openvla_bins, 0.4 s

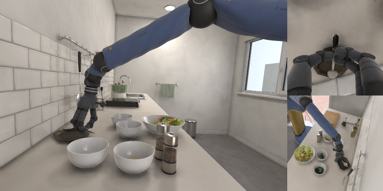R -280 164 717, -19 98 5, -29 -1 -96, 0, tips 0 -14 159, 15 9 160, -15 8 160. Camera 291, 5 -99 -10

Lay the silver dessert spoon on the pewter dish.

125 129 128 128 128 129 0 128 128 128 128 128 128 128 128 128
